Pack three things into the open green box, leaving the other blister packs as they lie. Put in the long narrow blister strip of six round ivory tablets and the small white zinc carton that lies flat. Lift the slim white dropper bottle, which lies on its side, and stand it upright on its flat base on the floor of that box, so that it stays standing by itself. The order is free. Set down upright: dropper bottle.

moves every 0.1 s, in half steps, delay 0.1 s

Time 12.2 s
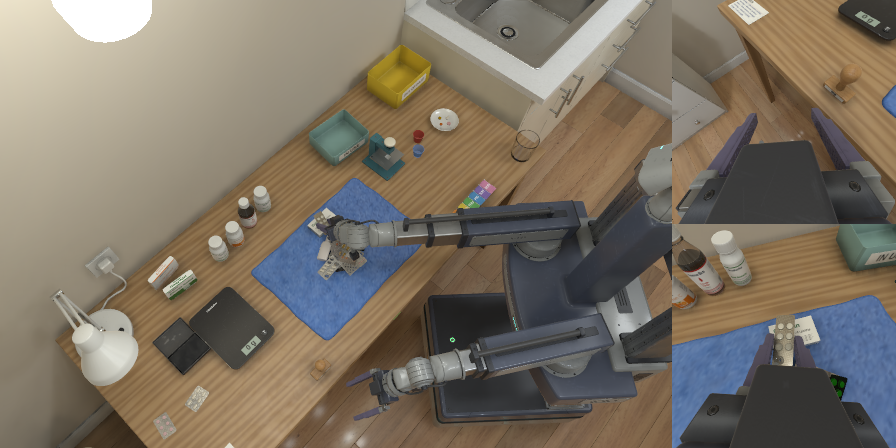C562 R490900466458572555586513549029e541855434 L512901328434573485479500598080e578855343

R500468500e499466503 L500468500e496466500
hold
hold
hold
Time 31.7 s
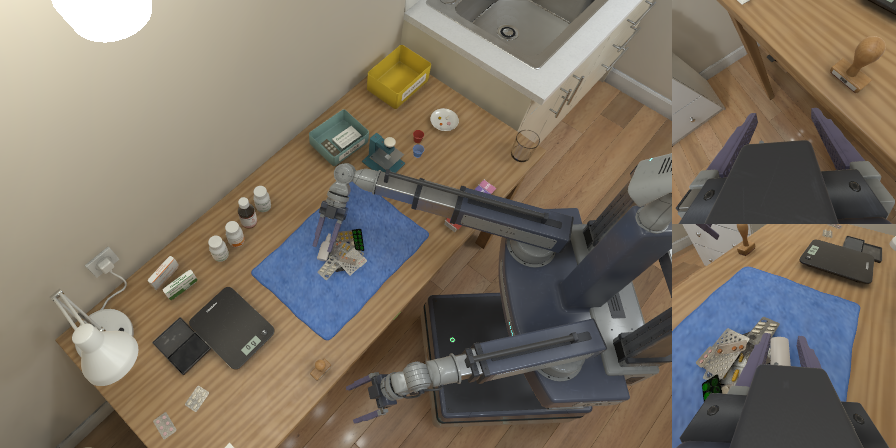C562 R489907446472562427407502537039e531868484 L512915328435574485479500598080e577868343

R502512499505498492500
R502514499507498491500
R500512500505500492500
R501512502505500490500
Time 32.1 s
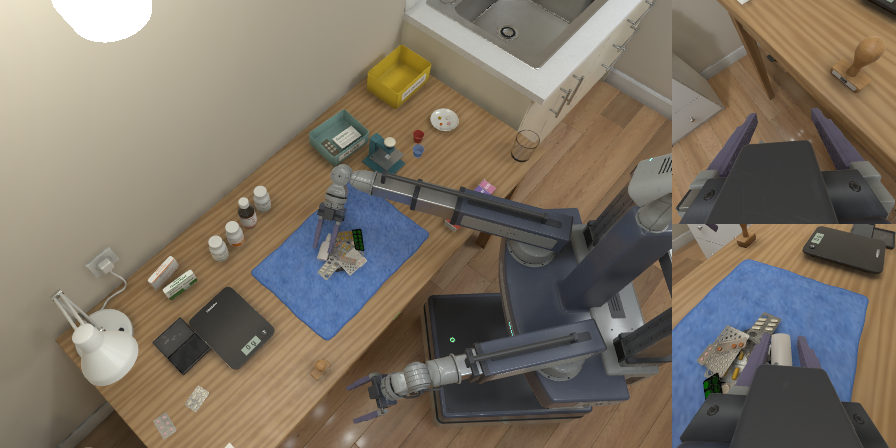C562 R489910446477567429407506536039e528868483 L512915328435574485479500598080e577868343

R503512501505498492500
R502512499507498491500
R502512499508500493500
R500512500508500493500
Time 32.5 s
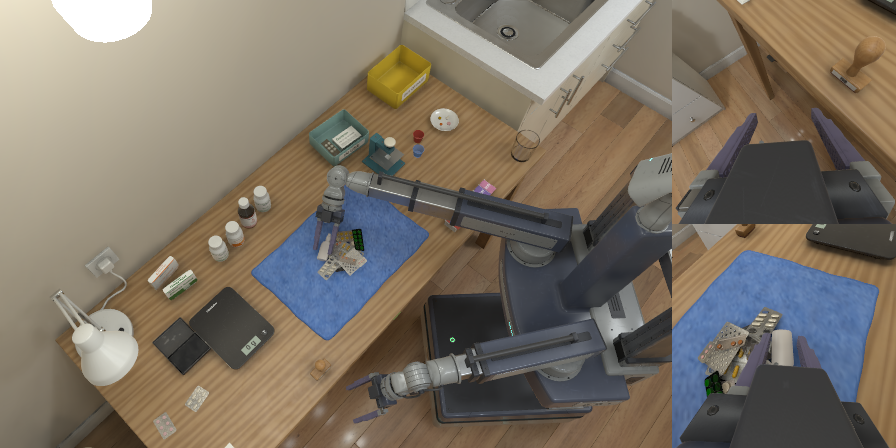C562 R490913446481571432407510536039e525868481 L512915328435574485479500598080e577868343

R501512502508500493500
R501510502506500493500
R500508500505500496500
R496504501504504500500
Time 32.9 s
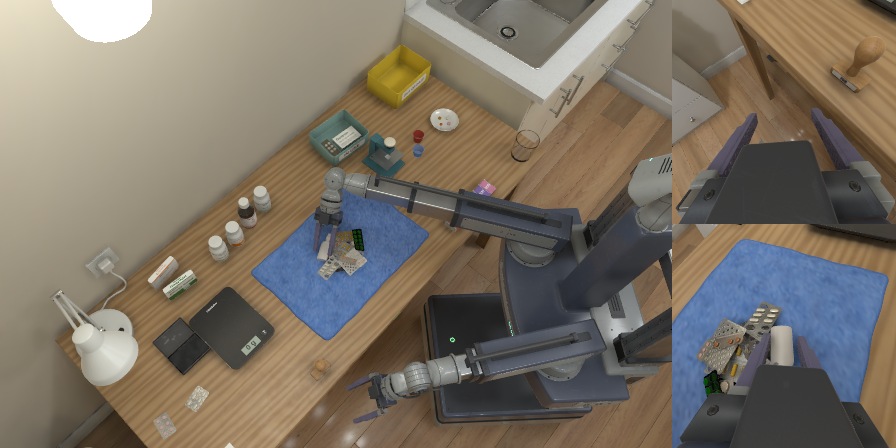C562 R489915446484574435408512536039e523868480 L512915328435574485479500598080e577868343

R491500504502510506500
R487498505504514509500
R485498506504516511500
R488500502506512510500
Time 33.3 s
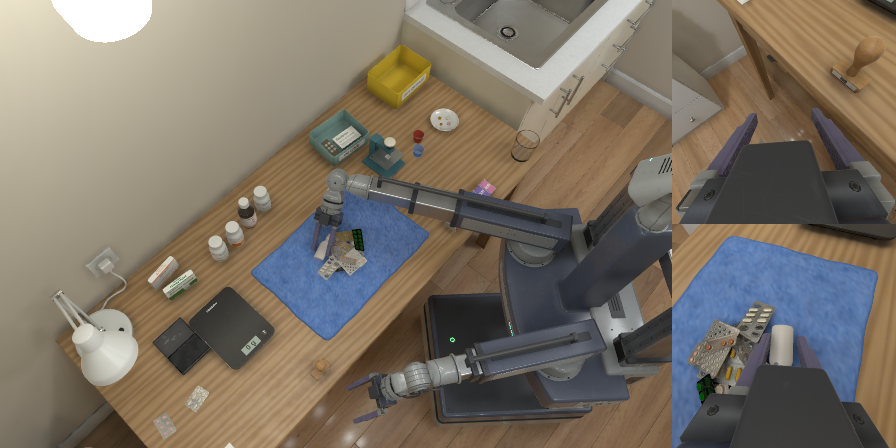C562 R487915447475575439411506545039e527868479 L512915328435574485479500598080e577868343

R491504499507508508500
R495504498508504505500
R499504496
R499502498503500501500
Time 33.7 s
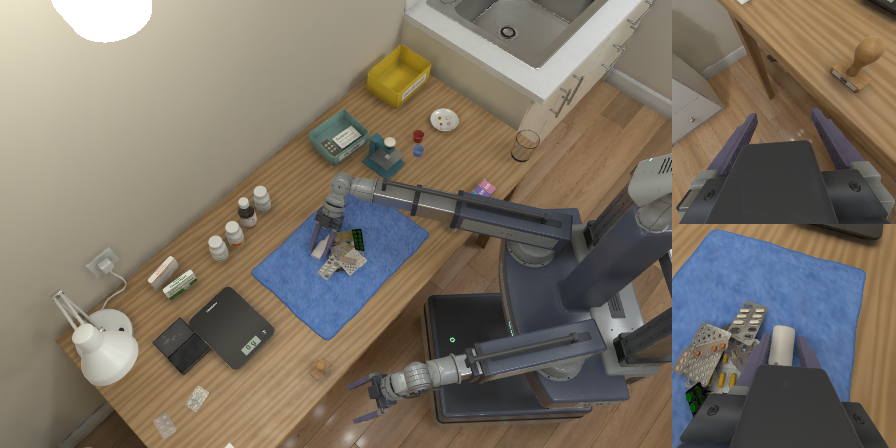C562 R486916447469577444412500548039e529868476 L512915328435574485479500598080e577868343

hold
hold
R502498499500500500497
R502498499500500500496
hold
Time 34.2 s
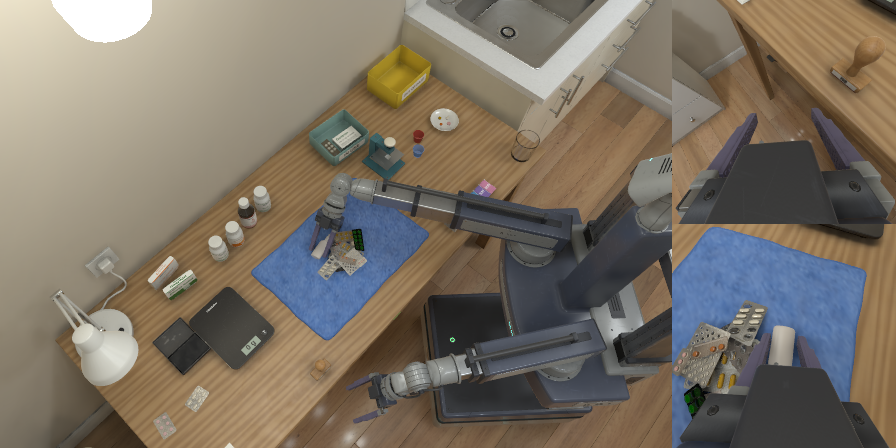C562 R486917447469577444412500548039e529868475 L512915328435574485479500598080e577868343

hold
R500498500500500500497
hold
R500498500500500500497
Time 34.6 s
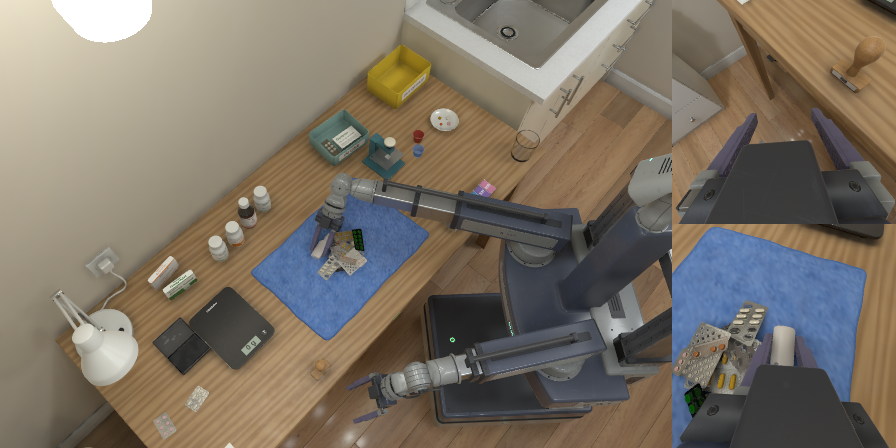C562 R486917447469577444412500548032e529868475 L512915328435574485479500598080e577868343

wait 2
R498498501
R496498501
R493498503
R490496506498500501500
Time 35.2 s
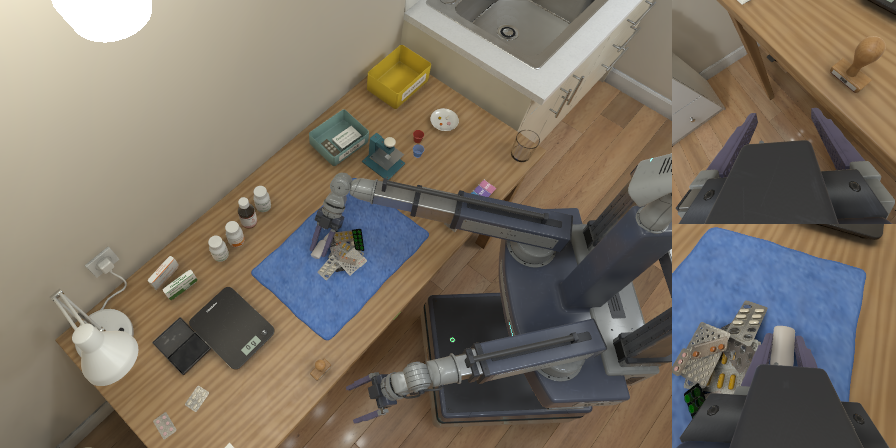C562 R485916447470577444412500548031e528868476 L512915328434574485479500598080e577868343

R490496506
R494496502
hold
R500498500
hold
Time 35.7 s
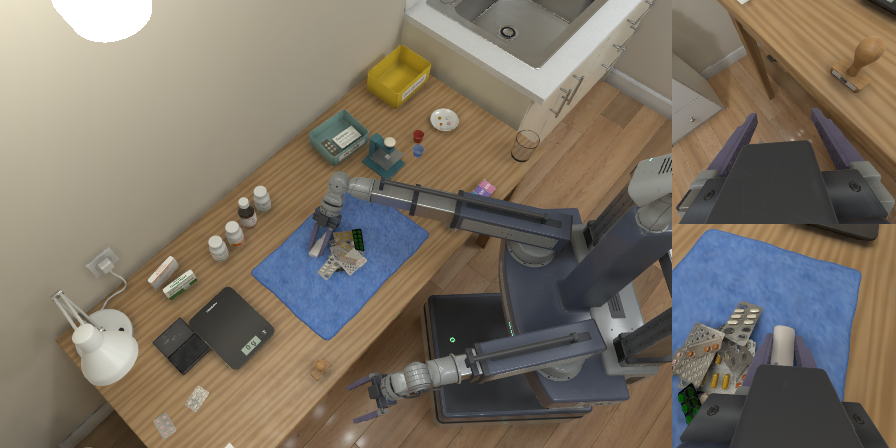C562 R484916448469576443412500548030e527868477 L512915328435574485479500598080e577868343

hold
R500496500 L500496500
R500486500e500488500 L500486500e500488500
R500470500e500472500 L500470500e500472500
R500452500e501458502 L500454500e503458501
R502444499e503454503 L502444499e504454500
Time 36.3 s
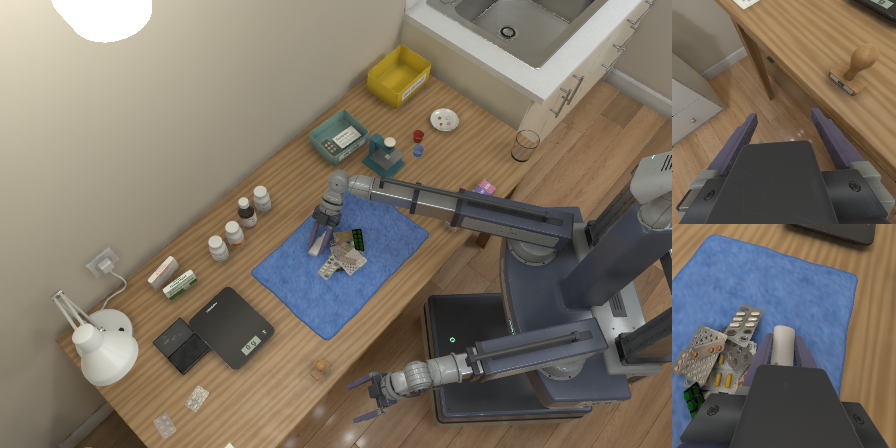C562 R484911448469576443412500548030e527863477 L512910328434574485479500598080e577863343

R502440499e504452505 L502440499e507452502
R500446500e503454501 L500446500e503454501
R500458500e497454497 L500458500e496454500
R500474500e499472496 L500476500e496472500
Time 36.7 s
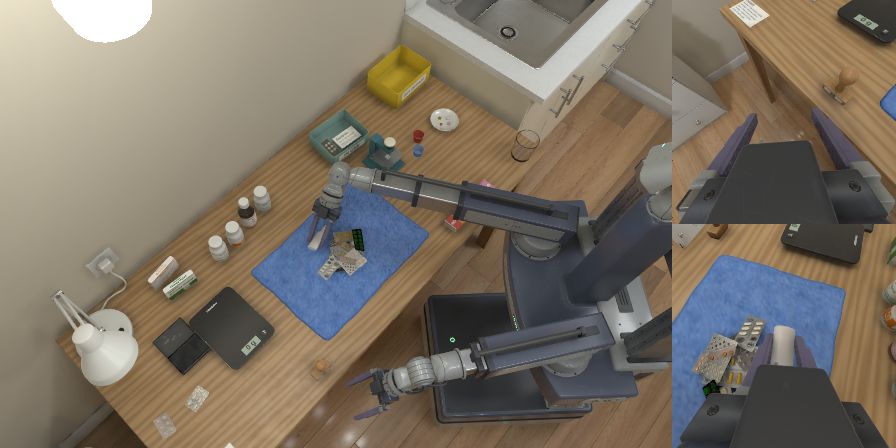C562 R484901448469576443412500548030e527853477 L512900328434574485479500598080e578853343

hold
L500500500
hold
hold
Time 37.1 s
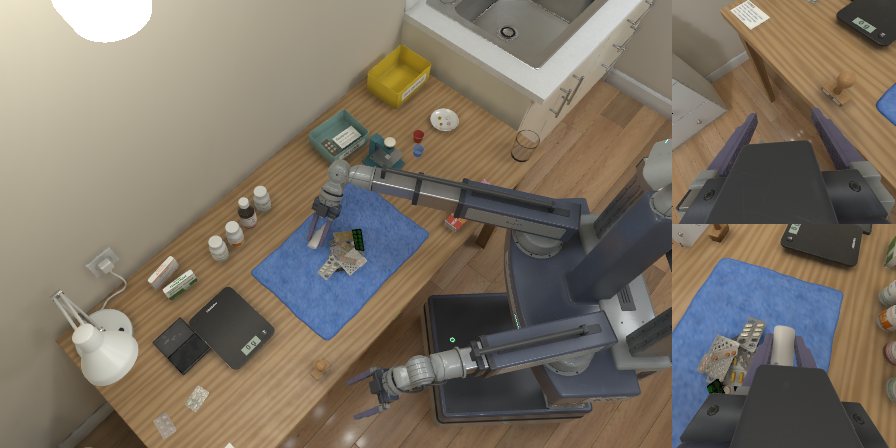C562 R484900448469576443412500548030e527852477 L512899328434574485479500598080e577852343

R501498502501500502500
R501498508501498504500
R502496521504498509500
R504496537508496516500
R507496562517494528500
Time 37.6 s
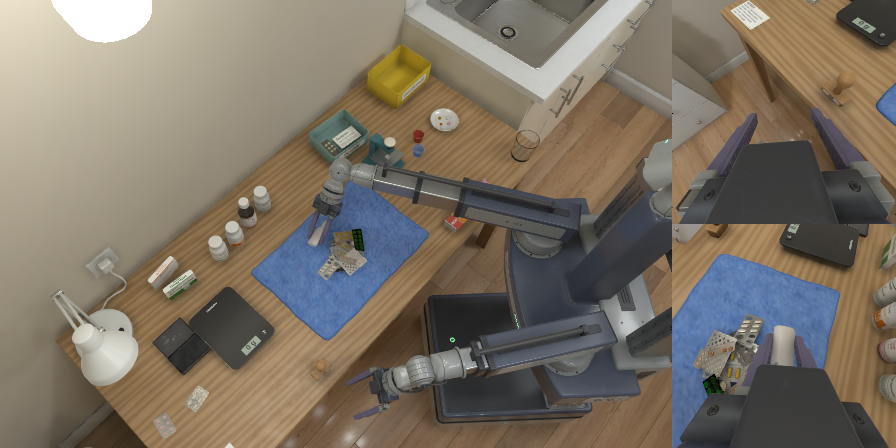C562 R484900452465576445412493546030e530852479 L512899328434574485479500598080e577852343

R505494584524490536500
R508492609534488543500
R508490626544488547500
R510490638555488547500
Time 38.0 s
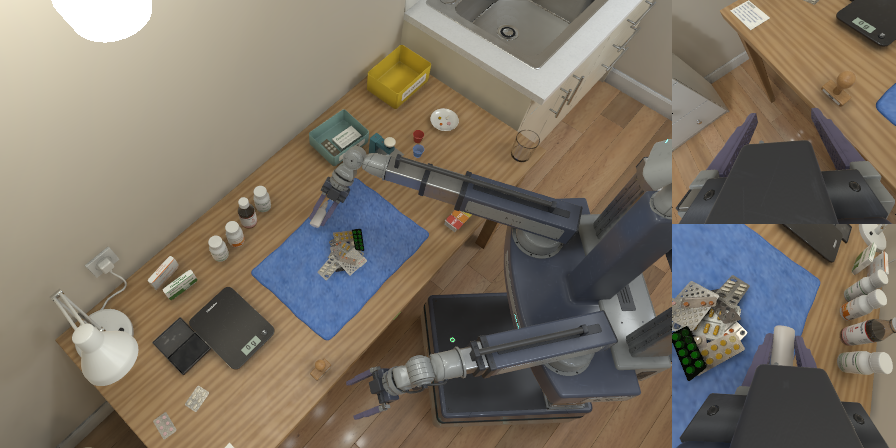C562 R485899473447574459416458534030e542852489 L512899328434574485479500598080e577852343

R510488642563488542500
R509490646569488535500
R509488646574488525500
R510490648577490517500
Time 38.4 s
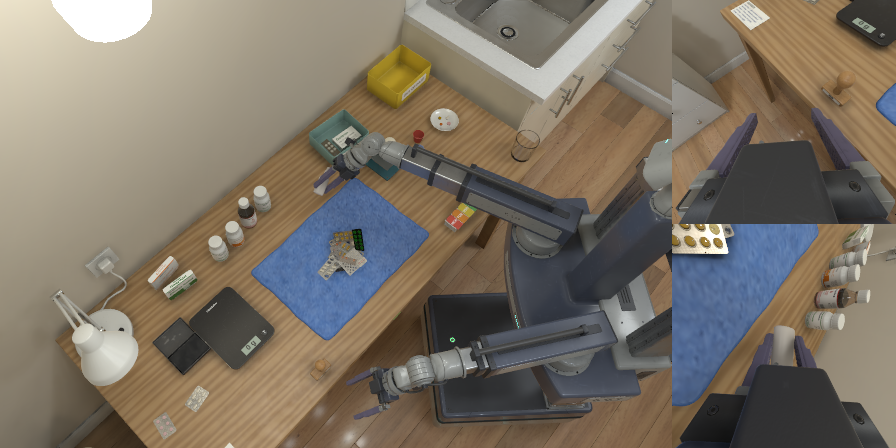C562 R487897503431571488429430499030e553852499 L512899328434574485479500598080e577852343

R512488648580492508500
R512488648582492496500
R511488646583492487500
R510488642578494479500
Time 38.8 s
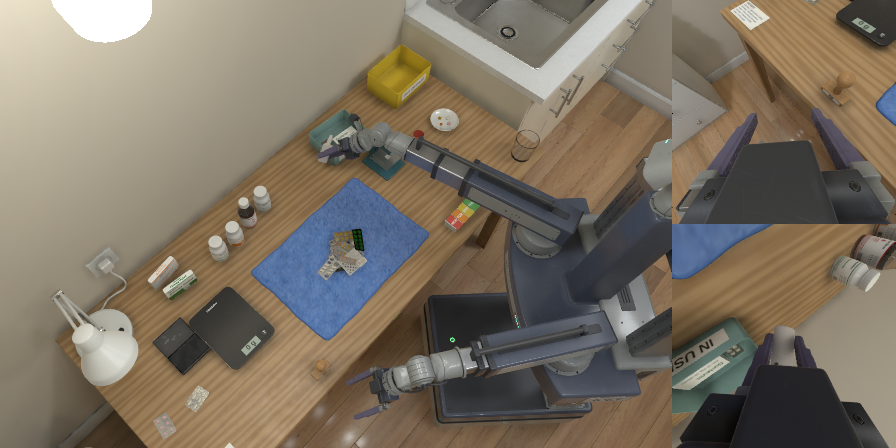C562 R490895534430568523430444456030e554852506 L512899328434574485479500598080e577852343

R509488636573496472500
R510488620562496467500
R508490600550498468500
R506492577537500473500
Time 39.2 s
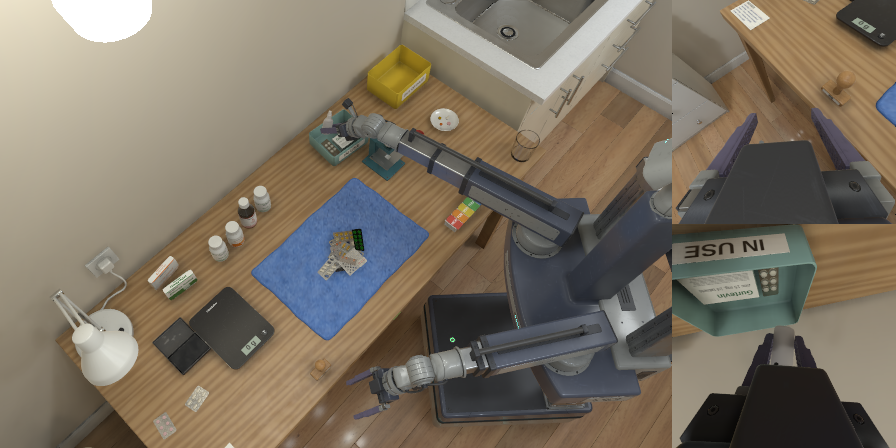C562 R492893559443565551424484437030e548852513 L512899328434574485479500598080e577852343

R503492552524500480500
R502494527513500489500
R502496512507500495500
R501498504
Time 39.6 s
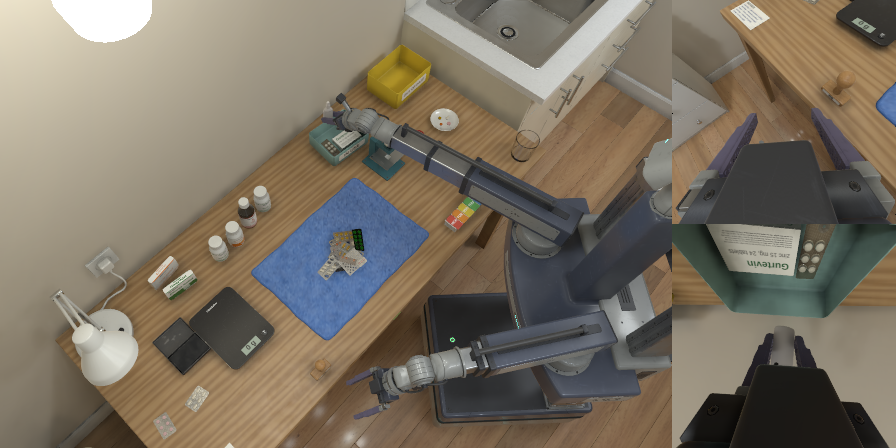C562 R493892566450564558424499435030e545852516 L512899328434574485479500598080e577852343

hold
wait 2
R499502498 L502502499
R499514498e497516499 L502514499e500516500
R500530500e497532499 L500530500e500532500
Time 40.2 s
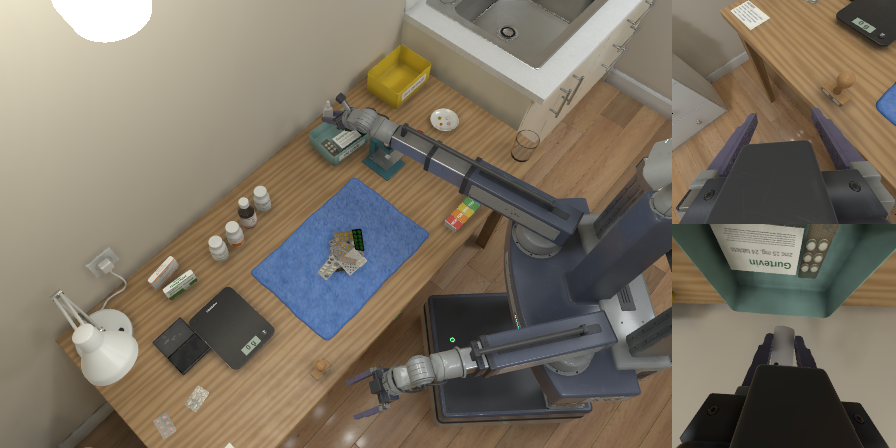C562 R492893566450564558424499435030e545853516 L512899328434574485479500598080e578853343

R500546500e496542501 L499546498e496542500
R500556500e495546504 L500556500e493546498
R502556499e495548504 L500558500e493548498
R502554499e496546501 L500556500e496546500
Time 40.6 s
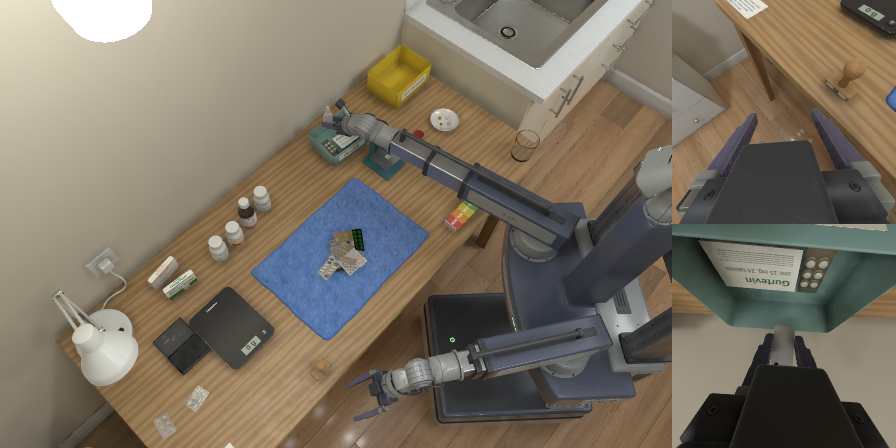C562 R492902566450565558424499435030e544863516 L512909328435575486479500598080e577863343

R502552499503500501500e498546501 L499552498e497546499
R500550500e497546499 L501550497e500546500
R499540498e500546496 L500542500e504546500
R499524498e502534495 L500526500e507534502
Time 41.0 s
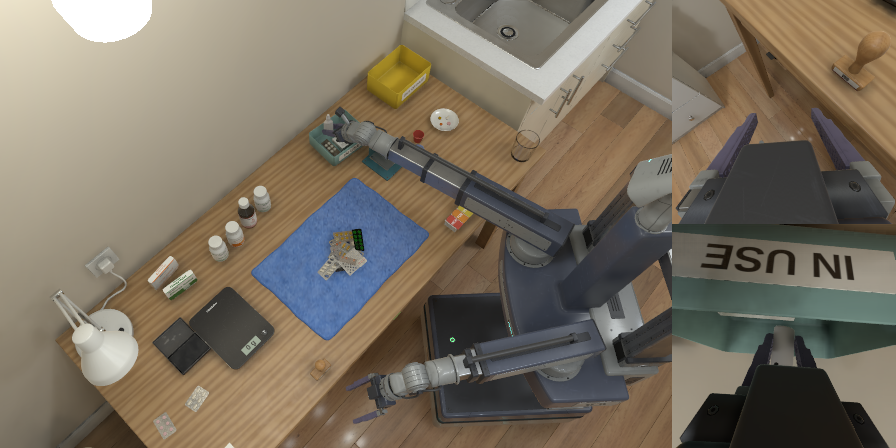C562 R493913566451565558424499435030e544873516 L512919328436575486479500598080e577873343

hold
hold
hold
hold
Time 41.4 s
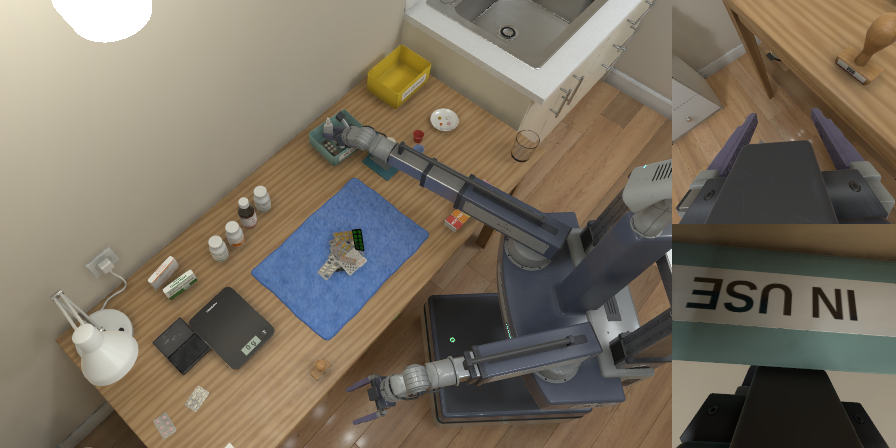C562 R492915566450564558424499435030e545875516 L512921328434574485479500598080e577875343

R500498500500500500512
hold
hold
hold
hold
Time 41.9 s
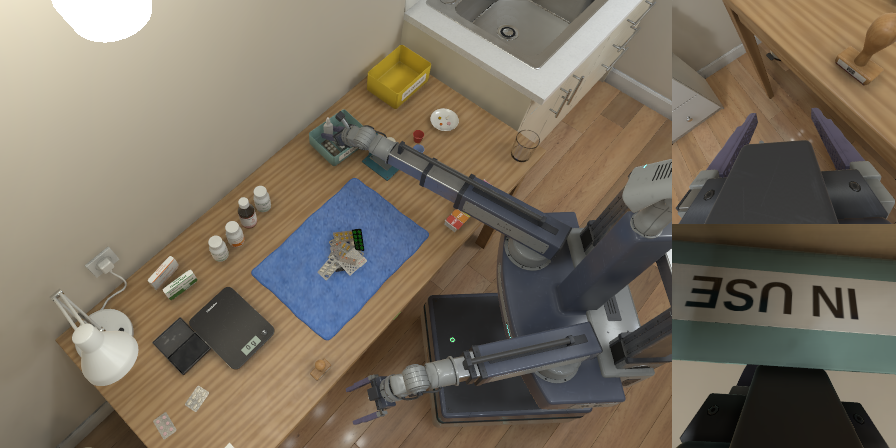C562 R492915566450564558424499435042e545875516 L512921328434574485479500598080e577875343

hold
hold
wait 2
R502494499 L502496499
R502484499e500488500 L502486499e500488500
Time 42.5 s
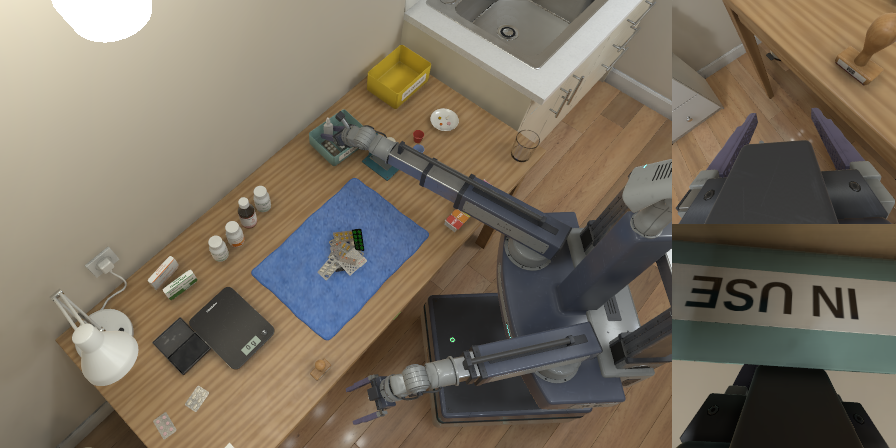C562 R492915566450564558424499435042e545874516 L512921328434574485479500598080e577874343

R500470500e500474500 L500472500e500474500
R500456500e499462498 L500458500e500462500
R499444498e501454497 L500446500e504454500
R501438497e504452494 L502438499e507452502
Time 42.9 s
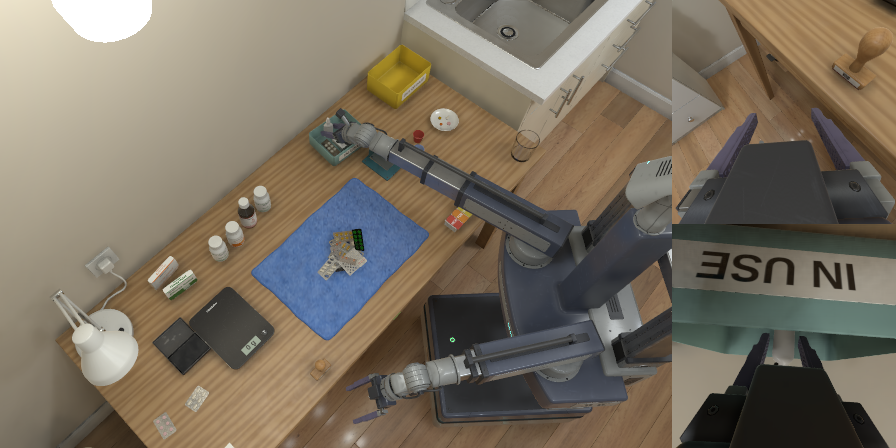C562 R493908566450564559424499435042e545867516 L512915328434574485479500598080e578867343

R500440500e503454497 L500442500e507454502
R500442500e501454497 L499442498e503454501
R500444500e500454500 L499444498e502454499
R502444499e501454497 L502444499e502454499
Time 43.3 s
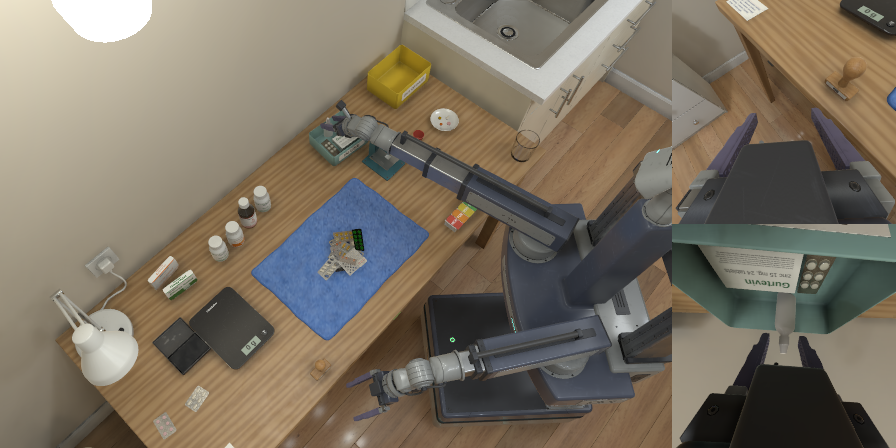C562 R492898566449562559424499435042e545857515 L512904328433573485479500598080e578857343

R502446499e500454500 L500446500e500454500
R500446500e500454500 L500446500e500454500
R500446500e500454500 L499446498e500454500
R500448500e498454501 L500448500e500454500
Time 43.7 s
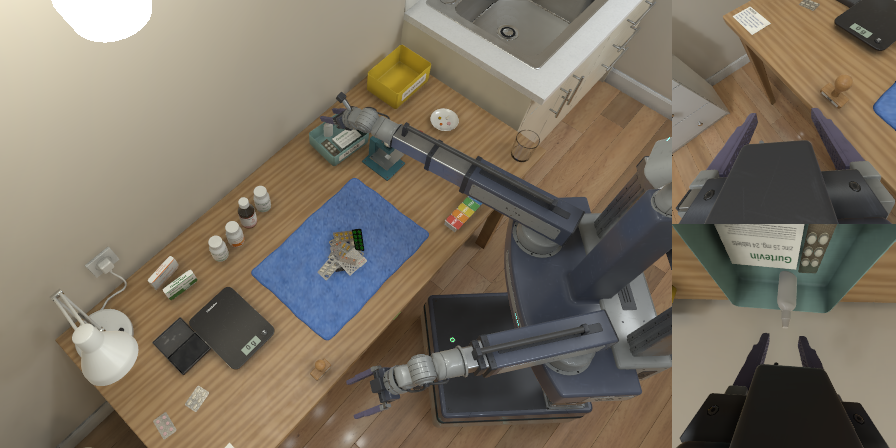C562 R492888566449562559424499435042e545847515 L512894328433573485479500598080e578847343

R500458500e495454504 L500460500e493454498
R499474498e497470503 L500474500e495470498
hold
hold
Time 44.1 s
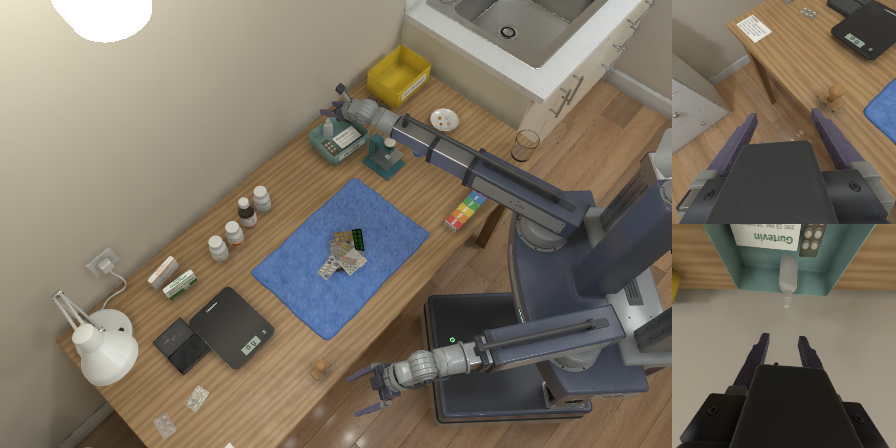C562 R492881566450564558424499435042e545841516 L512887328435574485479500598080e577841343

hold
hold
hold
hold
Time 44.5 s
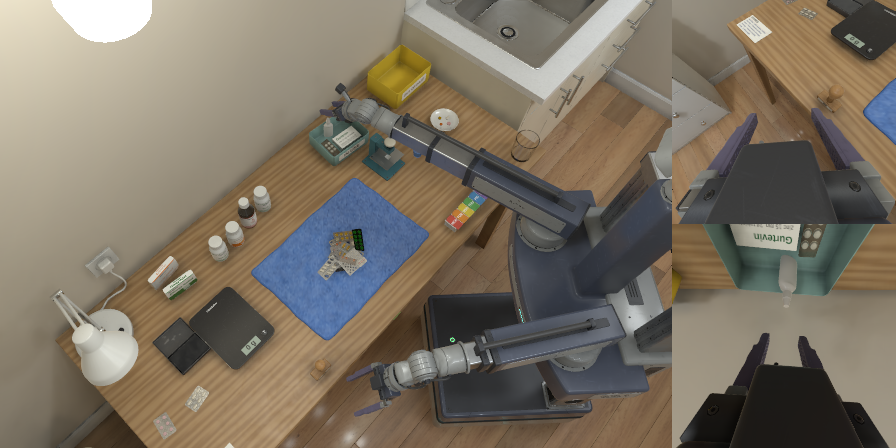C562 R492881566450564558424499435042e545841516 L512887328434574485479500598080e577841343

hold
hold
hold
hold
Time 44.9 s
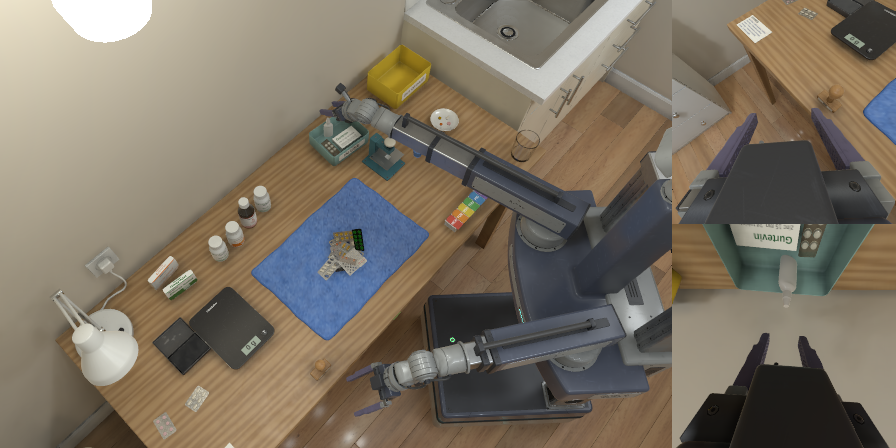C562 R492881566450564558424499435042e545841516 L512887328434574485479500598080e577841343

hold
hold
hold
hold
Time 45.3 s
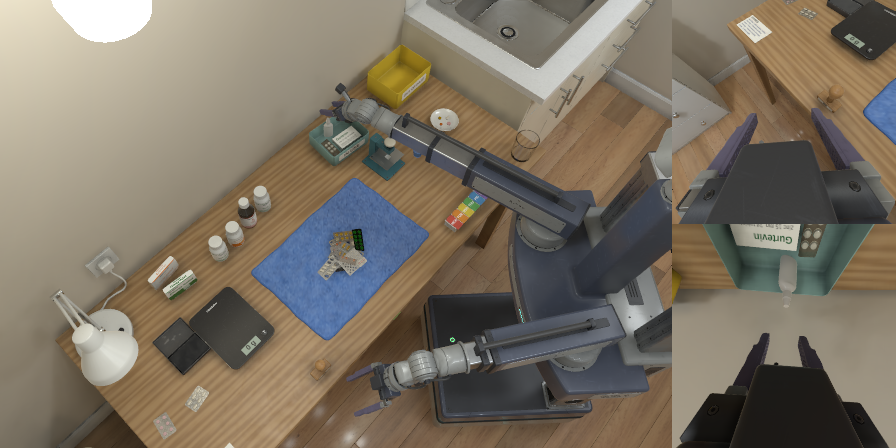C562 R492881566450564558424499435042e545841516 L512887328434574485479500598080e577841343

done
